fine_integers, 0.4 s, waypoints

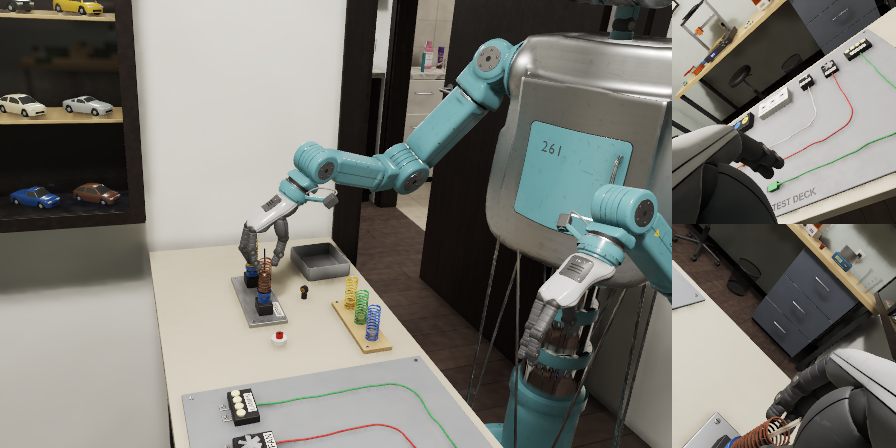R 553 -372 124, 0 0 -100, 96 -29 0, 19, tips 15 29 124, 24 64 126, 6 62 126. L 402 162 173, 0 0 -100, -100 0 0, 96, tips 15 12 123, 21 -106 124, 4 -106 125. Base. Camera 1147 507 645, -61 -69 -38, -76 64 6
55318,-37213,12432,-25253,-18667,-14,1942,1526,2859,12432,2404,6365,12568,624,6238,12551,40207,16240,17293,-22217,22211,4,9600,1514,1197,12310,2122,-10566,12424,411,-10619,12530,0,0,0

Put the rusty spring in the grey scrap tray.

55341,-37227,17127,-25259,-18669,-26,466,1626,3659,12235,2302,5990,12460,618,5872,12432,40209,16240,17295,-22217,22211,3,9600,1514,1197,12310,2122,-10566,12424,411,-10619,12530,-5,-19,0
